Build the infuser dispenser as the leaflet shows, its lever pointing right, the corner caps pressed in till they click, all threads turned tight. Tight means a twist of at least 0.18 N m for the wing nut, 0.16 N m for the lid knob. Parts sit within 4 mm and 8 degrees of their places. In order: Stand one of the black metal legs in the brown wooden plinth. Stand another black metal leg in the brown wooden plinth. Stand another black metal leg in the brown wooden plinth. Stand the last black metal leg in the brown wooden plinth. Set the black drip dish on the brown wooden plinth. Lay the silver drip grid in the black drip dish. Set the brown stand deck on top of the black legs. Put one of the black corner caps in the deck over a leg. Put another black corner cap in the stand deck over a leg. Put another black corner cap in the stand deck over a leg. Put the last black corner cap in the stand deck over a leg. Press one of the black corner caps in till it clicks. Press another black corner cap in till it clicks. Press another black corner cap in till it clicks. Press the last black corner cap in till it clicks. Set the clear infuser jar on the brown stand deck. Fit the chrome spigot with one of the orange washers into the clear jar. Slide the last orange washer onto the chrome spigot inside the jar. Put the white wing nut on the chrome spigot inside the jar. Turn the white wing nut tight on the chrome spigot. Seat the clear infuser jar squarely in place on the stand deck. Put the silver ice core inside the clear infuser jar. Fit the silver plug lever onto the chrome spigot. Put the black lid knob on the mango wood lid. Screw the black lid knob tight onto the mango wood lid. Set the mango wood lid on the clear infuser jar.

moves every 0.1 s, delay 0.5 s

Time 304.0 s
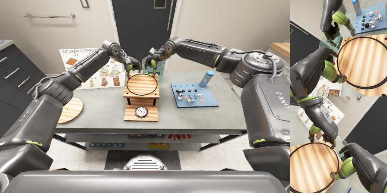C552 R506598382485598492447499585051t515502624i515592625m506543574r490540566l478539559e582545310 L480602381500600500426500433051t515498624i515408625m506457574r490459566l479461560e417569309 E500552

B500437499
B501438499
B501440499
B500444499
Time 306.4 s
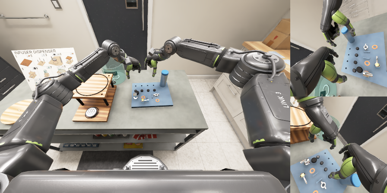C552 R504601382484598492447499585050t515502624i515591625m506543574r490540566l478539559e578546311 L479604381500600500426500433050t515498624i515409625m506457574r490459566l479461560e412570309 E500552

R499528497t500501500i500497500 L499523497t500498500i500505500m500500501r500501500l500499500
R500508498t500498500i500500501 L499507498t500497500
Rt500505499i500495499r500500499 Lt500501500m500500501r500500501
Rt500503500i500498500r500500501 Lt501492499i501509498m500500498r500499499l500500499
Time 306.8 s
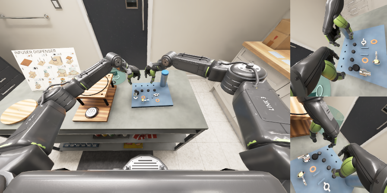C552 R504624382485598491447499585027t515517624i515575625m506543574r490540566l478539559e574558311 L479624381500600500426500432028t515483624i515423625m506457574r490459566l479461560e413579305 E500552

Rt500506499i501493499r500500499 Lt500498500i500501500m500499500r500499500l500501500
R500499499t500499500i500501500r500500501 Lt500494499i500506499m500500499r500500499l500500499
R500504499t500507499i500493499m500500499r500500499 L501504499t499502501i499496501m500500501r500500501l500500501
R500513498t499499501i499502501m500500501r500500501 L501513500500499501500
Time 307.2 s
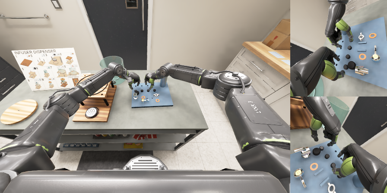C552 R503631382485598491447500585026t515518624i515575626m506543574r490540566l478539559e573562311 L478630380501600500426500433024t515481624i515427625m506457575r490460566l479460560e413582304 E500552

R500519498500500499500t500499501 L501519499
R500519498 L501518499i500498500
R500516498 L500516499
R500512499 L500513499
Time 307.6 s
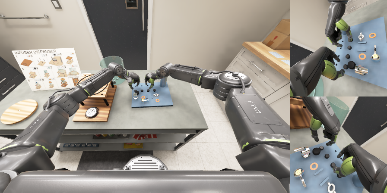C552 R504632382485598491447500585019t515523624i515570625m506543574r490540566l478539559e573563311 L478631380501600500426500433017t515476624i515432625m506457574r490460565l479461559e413582304 E500552

R500508499 L500508498
hold
hold
hold
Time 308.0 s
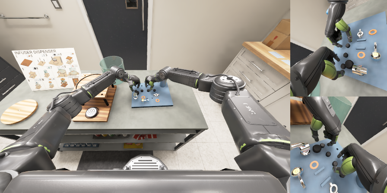C552 R503640382486599491447500585021t515522625i515572626m506543574r490540566l478539559e571568311 L479638380500600500426499433022t515479625i515428625m506457574r490459566l479461560e416585304 E500552

Rt500506500i500493500 Lt500493500i500505500
hold
Ri500492500 Lt500494500i500505500
Rt500506500i501492500 Lt500494500i500505500
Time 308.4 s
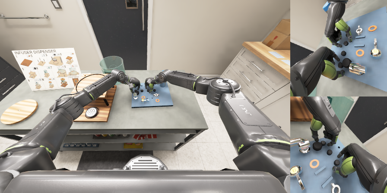C552 R503643382486599491447500585021t515522625i515572626m506543575r490540566l478539559e570569311 L478641380500600500426500432022t515479625i515428625m506457574r490459566l479461560e416587303 E500552

Ri501492500 Lt500495500i500505500
Rt500505499i501492499 Lt500495500i500505500
Rt500503499 Lt500494500i500505500
Rt500507498i501491497m500500498r500500498 Lt501496499i501504499r500500499l500500499
Rt501512497i502487496m500500497r500500497l501500497 Lt501492497i501508497m500500497r500500497l500500497
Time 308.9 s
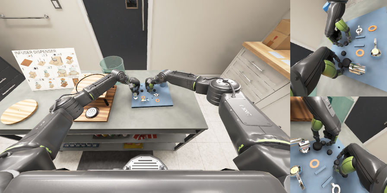C552 R503643382486599491447500585012t515527625i515565626m506543575r490540566l478539559e570569311 L478641380500600500426500432013t515472625i515432625m506457574r490459566l479461560e416586303 E500552

Ri502488496m500500497 Lt501490496i502510496l501500497
Rm500500497r500500497 Li501509497m500500497r500500497
Rm500500497r500500497l501500498 Lt501488497i501510498m500500497r500500497l501499497
Rm500500497l501500498 Lm500500497
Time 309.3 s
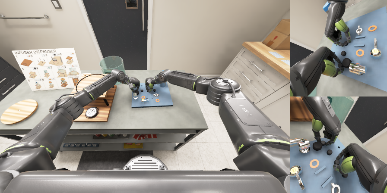C552 R503643382486599491447500585009t515528625i516561627m506543575r490540566l478539559e570569311 L479641380500600500426500432007t515469625i515436626m506457574r490459566l479461560e416586303 E500552

Rm500500497r500500497l500500498 Lt501489497m500500497r500500497
R500497498 L501498499m500500497r500500497l500500498
R500493498t501511497m500500497r500500497l500500498 L501495499
R501484497500501500500e504489502 L500491499m500500497r500499497l500500498
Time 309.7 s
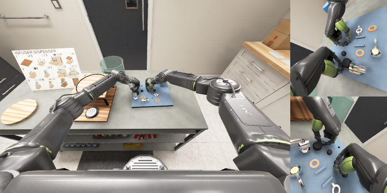C552 R504643382486599491447500585008t516529625i516560626m506544570r490540562l479539556e570569311 L478641380500600500426500432006t515468624i515437625m507456571r490459562l479460556e416586303 E500552

R502474495500503500500m500500497r500501498l500501498e509480502 L499488499t500494499i501507498m500500497l500499498
R504471490500509500500e515476500 L500484498t500498500m500499498r499499499l500499499e497491503
R508473483500516500500m500501497r499501499e521480496 L500479498t500498500i500502500r499499500
R510475478500520500500e524483493 L499477499t500502502i500498502m499500510r500501509l500502508
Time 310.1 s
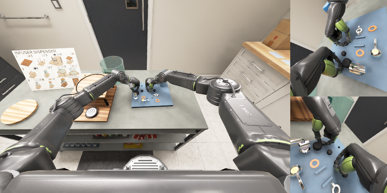C552 R503642382486599491447500585008t515529625i516560626m506544567r490540559l479540554e570569311 L479640380500600500426500433004t515466624i515438625m507456567r491460559l479460554e416586303 E500552

R511474475500524501500r499501499l500501499e520485494 L499474498t500501502i500499502
R512472473499527500500 L498469497500499500500t500500501i500501501r500501507
R511472475500526500500 L498469498t500496500i500504500
R507483485500515500500r500502499 L499482498i500505500
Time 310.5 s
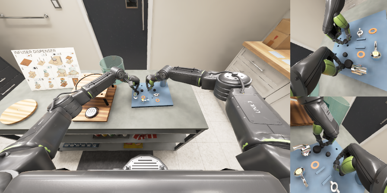C552 R505632379485599492455500589008t515529625i516560626m506544565r490541557l479540552e577559311 L479635380500600500426500433000t515459623i516445624m507456564r490459557l479459552e414583304 E500552

R502495495499505500500 Lt500498499i500503499
Lt500492498i501508497m500500498r500500498l501500498
L500499500t501491498i502510497m500500497r500500497
Lt500495499i500503499r500500497l501500497
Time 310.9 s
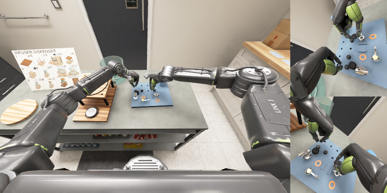C552 R509621369483599498489500599008t515529625i516560626m506545563r490542557l478541551e585553308 L478624380500600500427500432000t515460624i516445626m506456574r490460566l478461560e411578305 E500552

R500498498 Lt500497499i500499500m500500498r500499498l500499498
Lt500496498i500502499m501500500r500499500l500499500
R500499499 Lt500496499i500501500m500500501r500500501l500500501
Lt500497499i500499500r500500502
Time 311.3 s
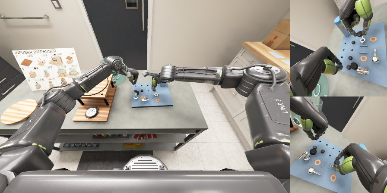C552 R511619367483599499498500600008t515529625i516560626m506545563r490543556l478541551e586552307 L478621380500600500427500432000t515460625i517450625m506456573r490460564l479461558e411578305 E500552

Lt500496499i501500500m500500502l500501501
Lt501494498i501503499m500501500
Lt500495498i500502499m500500499r500500499l500500499
Lt500496499i500501500m500500499r500501500l501500500
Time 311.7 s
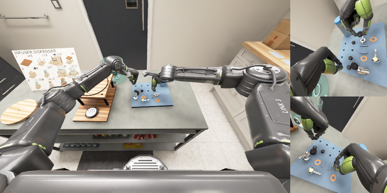C552 R511619367483599499498500600008t515529625i516560626m506545563r490543556l478541551e586552308 L478621380500600500427500432000t515461625i517450625m506456572r490459563l479460557e411578306 E500552

Lt500497499i500499500m500500501
Rt502511497i501490497 Lt500496499i500499500r500500501l500500501
Lt501494498i501503499m501500500r500499500l500499500
Lt500497499i500500499m500500499
Li500499500m500500499
Lm500500501r500500501l500500501
Ll500501501
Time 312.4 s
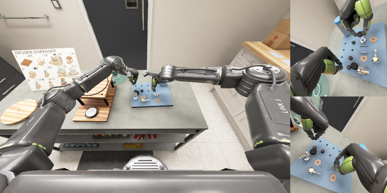C552 R510619367483599499498501600008t515529625i516560626m506545563r490543556l478541551e586552307 L478621380500600500427500432000t515460625i517449626m506457573r490460564l479461558e411578306 E500552

hold
hold
hold
Lt500497499
